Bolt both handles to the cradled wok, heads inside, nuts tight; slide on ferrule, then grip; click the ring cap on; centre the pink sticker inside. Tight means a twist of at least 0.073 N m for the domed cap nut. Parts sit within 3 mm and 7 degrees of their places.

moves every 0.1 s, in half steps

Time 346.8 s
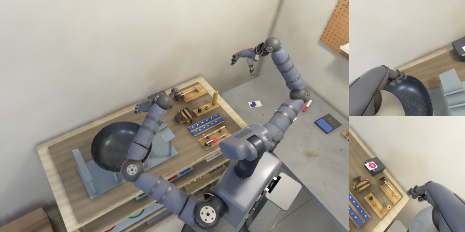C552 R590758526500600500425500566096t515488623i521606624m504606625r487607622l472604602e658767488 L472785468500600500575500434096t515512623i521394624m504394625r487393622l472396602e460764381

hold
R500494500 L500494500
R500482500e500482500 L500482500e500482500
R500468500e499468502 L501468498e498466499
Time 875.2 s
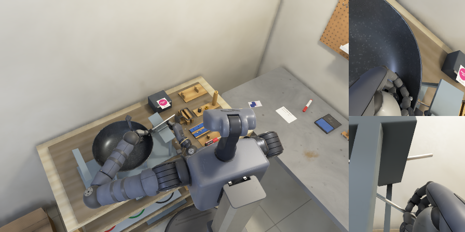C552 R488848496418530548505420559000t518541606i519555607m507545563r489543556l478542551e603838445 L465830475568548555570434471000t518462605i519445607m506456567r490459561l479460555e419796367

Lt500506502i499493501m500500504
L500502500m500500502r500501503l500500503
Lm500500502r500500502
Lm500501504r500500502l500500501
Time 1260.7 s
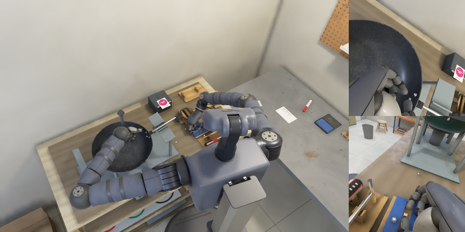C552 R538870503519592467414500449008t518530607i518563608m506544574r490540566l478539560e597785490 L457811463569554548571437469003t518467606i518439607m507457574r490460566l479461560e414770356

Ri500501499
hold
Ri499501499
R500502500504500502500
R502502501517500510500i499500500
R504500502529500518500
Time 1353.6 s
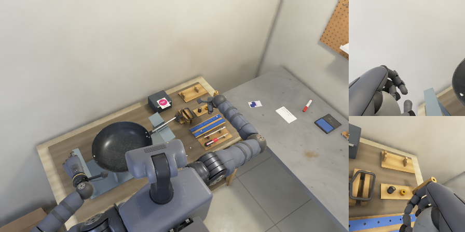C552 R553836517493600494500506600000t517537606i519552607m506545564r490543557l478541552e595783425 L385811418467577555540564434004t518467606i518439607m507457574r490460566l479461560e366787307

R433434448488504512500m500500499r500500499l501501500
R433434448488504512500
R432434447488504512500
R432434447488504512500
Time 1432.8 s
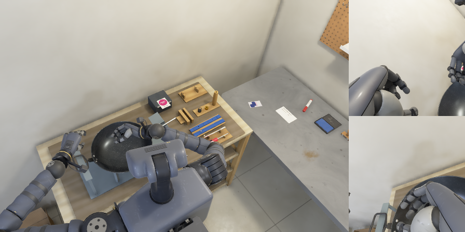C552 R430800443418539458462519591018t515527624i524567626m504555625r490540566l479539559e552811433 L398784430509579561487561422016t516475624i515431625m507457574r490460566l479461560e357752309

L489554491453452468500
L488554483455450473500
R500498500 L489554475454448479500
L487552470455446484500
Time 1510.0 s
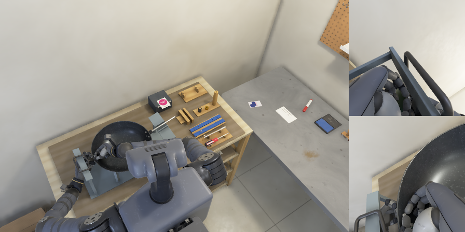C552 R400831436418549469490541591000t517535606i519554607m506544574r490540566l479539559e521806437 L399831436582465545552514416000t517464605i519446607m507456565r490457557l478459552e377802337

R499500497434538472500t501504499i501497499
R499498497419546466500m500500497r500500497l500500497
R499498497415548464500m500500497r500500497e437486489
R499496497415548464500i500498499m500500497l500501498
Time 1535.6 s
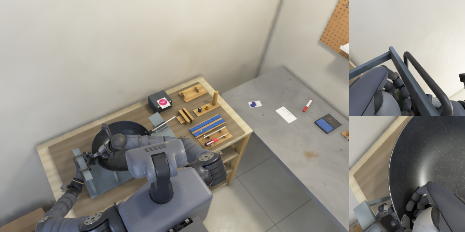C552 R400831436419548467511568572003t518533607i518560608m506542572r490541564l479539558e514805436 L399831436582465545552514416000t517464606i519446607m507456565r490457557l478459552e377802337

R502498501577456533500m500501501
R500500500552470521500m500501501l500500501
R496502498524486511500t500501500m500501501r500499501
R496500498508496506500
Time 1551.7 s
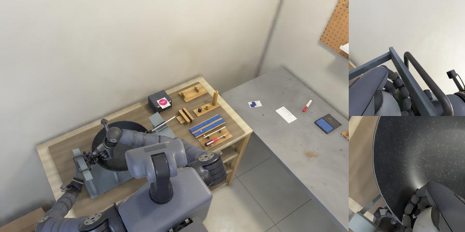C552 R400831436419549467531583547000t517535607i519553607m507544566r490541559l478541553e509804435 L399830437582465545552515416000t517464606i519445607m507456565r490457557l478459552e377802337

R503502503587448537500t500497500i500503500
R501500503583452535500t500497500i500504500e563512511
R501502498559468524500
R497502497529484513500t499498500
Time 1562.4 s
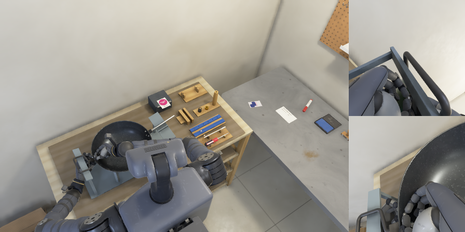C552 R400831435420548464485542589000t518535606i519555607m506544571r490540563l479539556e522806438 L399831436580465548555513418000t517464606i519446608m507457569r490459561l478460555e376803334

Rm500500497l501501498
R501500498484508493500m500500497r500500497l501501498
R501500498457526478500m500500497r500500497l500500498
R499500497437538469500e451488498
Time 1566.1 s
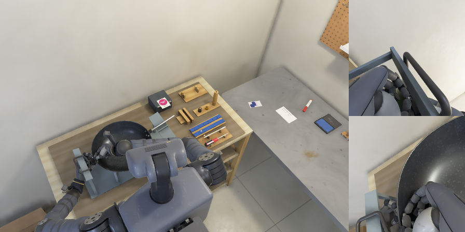C552 R400831435420548465497555583000t517535605i519554607m507544573r490540565l479539559e520805438 L399831436580465548555513418000t516464607i519446608m507457569r490459561l478460555e376802334

R499498497432540467500t501504499m500500497l501501497
R499500497430542466500t501505498i501495497m500500497r500500497e444488492
R499498497430542466500m500500497r500500497l501500498
R501498498430540466500m500500497l500500498
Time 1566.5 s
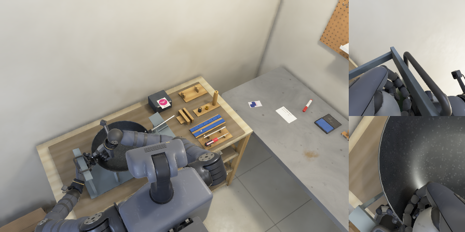C552 R400830434421549464534585540000t518538604i520551605m507544569r490540561l479540556e509803436 L399831436580465548555513418000t516464606i519446608m507457569r490459561l478460555e376803334

R499500497430540466500t500502500i500499501m500500497r500500497l500500498
R501500498433538468500i500500501m500500497r500501498l500500498
R501500498456524480500t501502500l500501498
R499500497484510493500t501503500i500499500r500502499l500501499
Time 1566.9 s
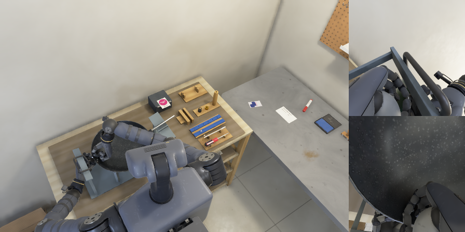C552 R400830434422549462554584497000t517538605i520551606m507544565r490541559l478540553e499801433 L399831436580465548555513418000t516464606i519446608m507457569r490459561l478460555e376803334

Rm500500501
R500502500
R500504500505496502500
R501504503535480516500t500501500i500501501m500500502r500500502l500500502e526504512
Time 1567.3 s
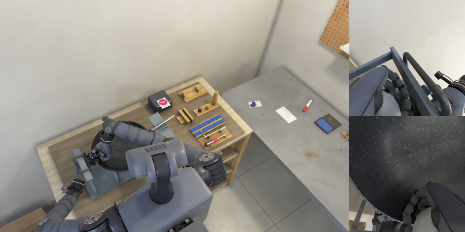C552 R400830434421549462553585502000t517539605i519551606m507544566r490542558l478541553e499801432 L399831436580465548555513418000t516464606i519446608m507457569r490459561l478460555e376803334

R503504503566462530500t500497500i499507501m499500505l500500503
R503504503582452537500t500495501i498510501r500497504l501498505
R503504503589448542500t500494501i498509501m500501504r500498504
R500500504590446543500i499505501m500500502r500499505l501499503e573514518 Lt502498498
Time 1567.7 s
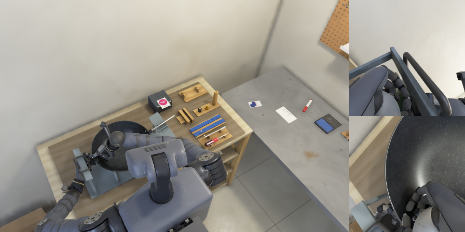C552 R400831435421549464516573566004t517533606i518561608m506544572r490540563l479539558e511804436 L399831436580465548555513418000t516464607i519446608m507457569r490459561l478460555e376803334

R501498503585448540500m500500502l500500502
R500498500561464530500t500500501
R499502497534480517500t500501500m500500502
R496502498515492507500
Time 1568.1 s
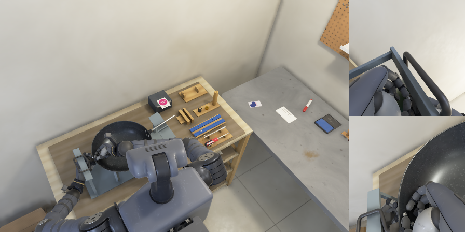C552 R400831435420548464486542589005t517533607i518561608m506544574r490540566l479539560e521806437 L399831436580465548555513418000t517464606i519446608m507457569r490459561l478460555e376803334

R498502499
hold
hold
hold
Rt500504500i500495500
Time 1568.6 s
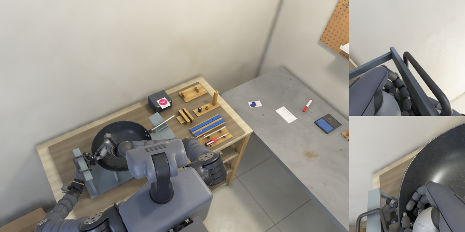C552 R400831435420549465486542590004t517533606i518561608m506544574r490540566l479539560e522806437 L399831436580465548555513418000t517464606i519446608m507457569r490459561l478460555e376803334

hold
Ri501495500
Rt500497500i500495500
Ri500495500
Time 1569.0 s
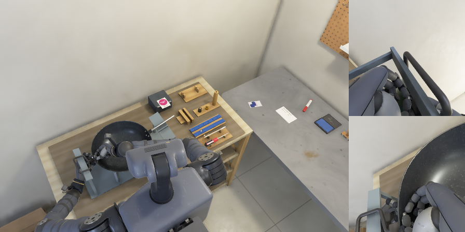C552 R400831435420549465486542590000t517536607i519556608m506544574r490540566l479539560e522807437 L399831436580465548555513418000t517464606i519446608m507457569r490459561l478460555e376803334

R500500500496502498500i500495500e497494503
R501498498471518487500t500502499i500499499e479490502
R499498497443534475500t501505498i501498498m500500497r500500498l500500498
R498498495433540470500t501506498i501497497r500500497l501500497
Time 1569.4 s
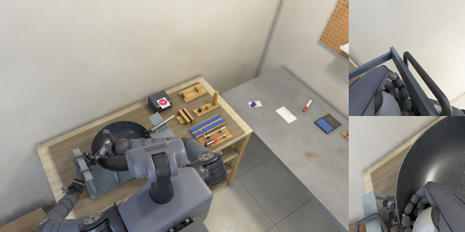C552 R400831435420549465502561579000t517535606i519554608m506544574r490540565l479539559e517805437 L399831436580465548555513418000t517464606i519446608m507457569r490459561l478460555e377802334

R500498496432540467500m500500497e444488492
R501498498430540466500t501505498i501494497m500500497r500500497l501501497
R499498497430542466500t500503499i500496499m500500497r500500497
R499500497428542465500t500502500m500500497r500500497l500500498
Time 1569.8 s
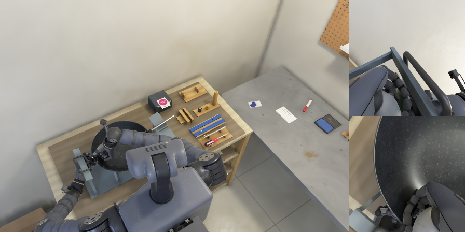C552 R400831434421550464539586533000t518538604i520550606m506544569r490540561l479540556e506803434 L399831436580465548555513418000t517464605i519446608m507457569r490459561l478460555e376803334

R499498497433538470500t500503500i500498500m500500497r500500497l500500498e452480489
R499498497458524481500t501504499i501497499m500500497l500500498
Rm500500497r500501498l500501498
Rt501504498i501496498m500500497l500501498
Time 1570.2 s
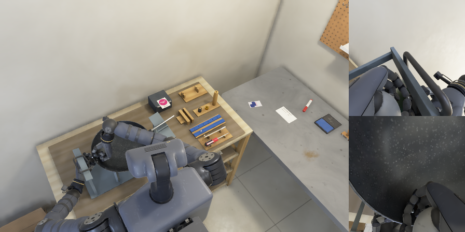C552 R400830434422549462555584496000t518539605i520550607m507544566r491540558l479540553e499800433 L399831436580465548555513418000t517464605i519446608m507457569r490459561l478460555e376803334

Rr499501498
R499500502505496502500m500501498
R501500503535480516500t500502499i499499499m500500502r500500501l500500501 Lt500498500
R503500503566462530500t500497501i499506501m500500506l500499503
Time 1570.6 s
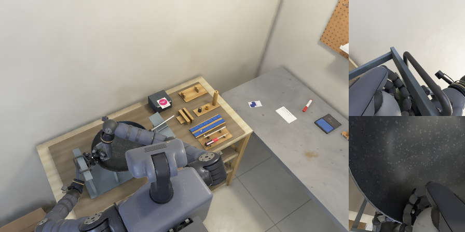C552 R400830434422550463550586509000t518539605i520550606m507545564r490541557l478541552e501801433 L399831436580465548555513418000t517464606i519446608m507457569r490459561l478460555e376803334

R503502503581452539500t499494501i498511501m500499510r500499506l501498507
R503502503587448541500m500499508e569516518
R501500503590448543500t500495501
R501500503585450540500t500498501r500500502
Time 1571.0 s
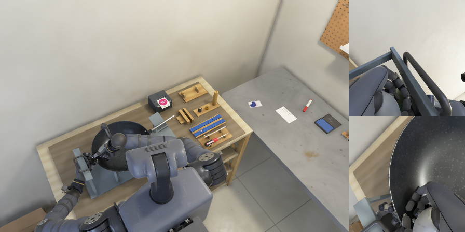C552 R400831435421549465509568573003t517533606i518560607m507543574r490540563l479539558e515805437 L399831436580465548555513418000t517464606i519446608m507457569r490459561l478460555e376803334

R500500500559464529500r500500502l500500501e545508507
R499502497533480515500r500500502
R496500498515492507500r500500502
hold
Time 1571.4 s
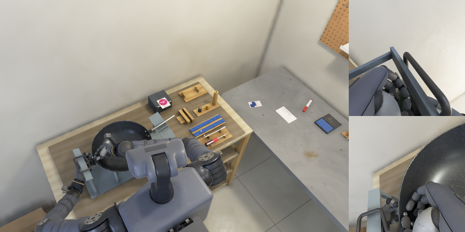C552 R400831435420549464485542590004t517533606i518561607m507543574r490540565l479539559e522806438 L399831436580465548555513418000t517464606i519446608m507457569r490459561l478460555e376803334

hold
hold
R497502501499500502500
hold
hold
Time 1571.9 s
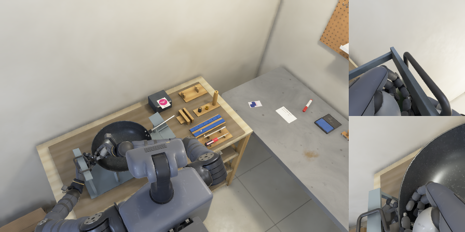C552 R400831435420548464485542590004t517533606i518560607m507543574r490540566l479539559e522806438 L399831436580465548555513418000t517464606i519446608m507457569r490459561l478460555e376803334

Rt500504500i500497501
Rt500505500i500496501
Ri500496501
R499500497t500498500i500495500
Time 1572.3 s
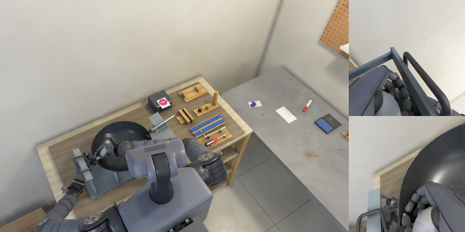C552 R400831435420548464485542590000t517535607i519557608m507543574r490540566l479539559e522806438 L399831436580465548555513418000t517464606i519446608m507457569r490459561l478460555e376803334

Ri500495500
Ri500495500
Rt500502499i500499499
Rt501505498i501498498m500500497r500500497l500501498
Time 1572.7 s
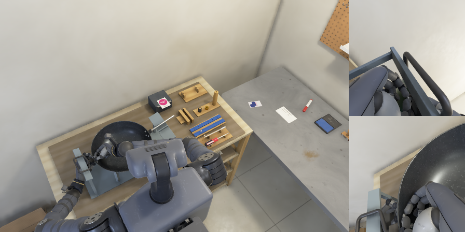C552 R400831435420548465485542590000t517534606i519553608m507543574r490540566l479539559e522806438 L399831436580465548555513418000t517464606i519446608m507457569r490459561l478460555e376803334

Rt501505498l501500497
Rt501505498i501496498m500500497r500500497l501500497
Rm500500497r500500497l501501497
Ri500495498m500500497r500500497l501500498
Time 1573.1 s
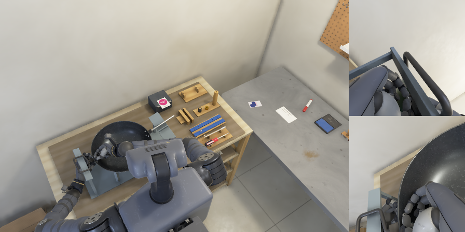C552 R400831435420548464485542590000t517535606i519554608m507543570r490540562l479539556e522806438 L399831436580465548555513418000t517464606i519446608m507457569r490459561l478460555e376803334

Rm500500497r500500497l500500498
Rm500500497r500500497l500500498
R498500499493502497500
R499500497465520484500m500500497r500501498l500501498 Li501503499m500499499l500500499
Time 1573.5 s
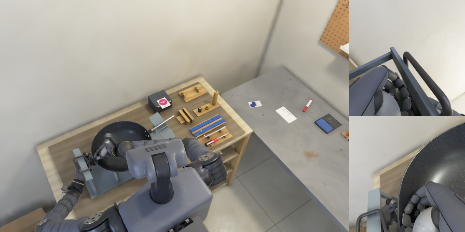C552 R400831435420548464486544589000t517535606i519554608m507543566r490540559l479540553e522806438 L399831436580465548555513418000t517464606i519446608m507457569r490459561l478460555e376803334

R499500497434538470500e451490496 Lt501497499i501503498r500500499
R499500497421546462500 Lm500500498
R497498497417548460500t501503499m500501498r499501499l500501499
R498498495417548460500t501504499m500501499 Lt501498499i500503499
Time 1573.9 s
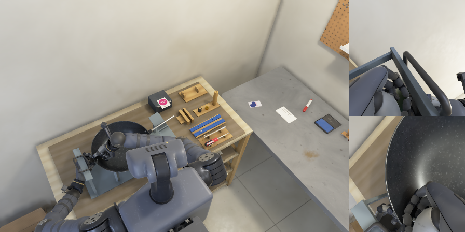C552 R400831435420548464525581552000t518538604i519551607m507544564r490541557l479541552e510804436 L399831436580465548555513418000t517464606i519446608m507456567r490459560l478460554e376803334

R498496495417548460500m500501501r499502500l500501500e436478486
R498496495417548460500l500500501 Lm500500501
R498496495424544464500r500501501 Li500502499
R500496496451528478500t500502500i500497499
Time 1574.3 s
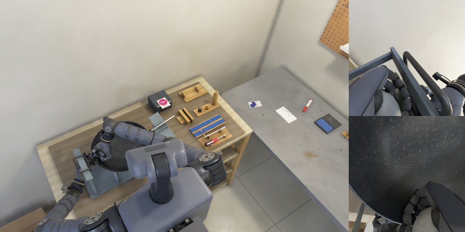C552 R400830434421549462557581487000t518539604i519551606m507545565r490543558l478541552e498800432 L399831436580465548555513418000t517464606i519446608m507456567r490459560l478460554e376803334

R499498497r500500499l501500500 Lt501497499i501503499m499500500
R499500497496502498500t500503500m500500499l501500499 Lt501498499i501502499
Li500502499l501500500
R499500497504496502500
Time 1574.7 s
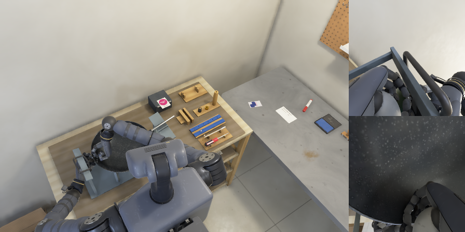C552 R400830434421548462559578477000t518539605i519550607m507545564r490542557l479541552e496800432 L399831436580465548555513418000t517464606i519446608m506456567r490459560l478460554e376803334

R500500500529482513500t500501500i500500499m500500502r500500501l500500501
R501502503557468525500t500496501i499506501m499499505r500500504l501498503
R504502502573458533500t500494501i499510501m499499509r500498508l500499504
R504500502579454538500t500494501l500499503e559514520
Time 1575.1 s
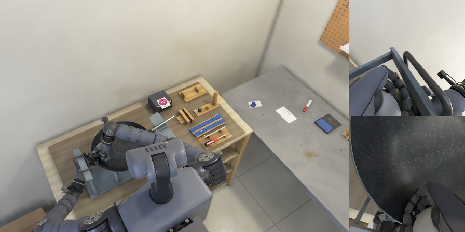C552 R400830435421549463545587519000t518537605i519556607m506543569r490542561l479540555e503802434 L399831436580465548555513418000t517464606i519446608m506456567r490459560l479460554e376803334

R502500501581452539500t500495501m500500505 Lt501498500
R501500503581452539500r500500502l500500502 Lm500500501r500500501
R501500503579452538500e562512513
R501500503577456535500
